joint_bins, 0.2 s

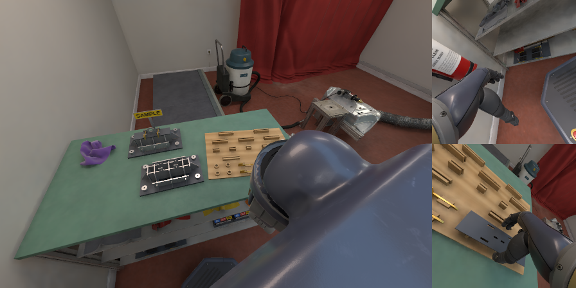R joints 82 20 7 74 27 -71 -54, 200 -653 913, 0 0 -100, 78 -62 0, 69, tips 15 5 124, 24 89 126, 6 88 126, -10 40 66, -21 39 59. L joints -26 -31 8 36 17 31 4, 91 271 616, 0 0 -100, -100 0 0, 96, tips 15 12 123, 21 -106 124, 4 -106 125, -13 -107 122, -28 -104 102. Torso joints 746. Base. Head -45 48. Camera 86 -57 1605, 48 -47 -74, -70 -71 0

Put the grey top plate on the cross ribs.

128 127 128 122 129 134 124 183 128 128 128 128 128 128 128 128 128 128 128 128 128 128 128 128 128 128 128 128 128 128 255 128 128 128 128 128 128 128 128 128 128 128 128 128 128 128 128 128 128 128 128 128
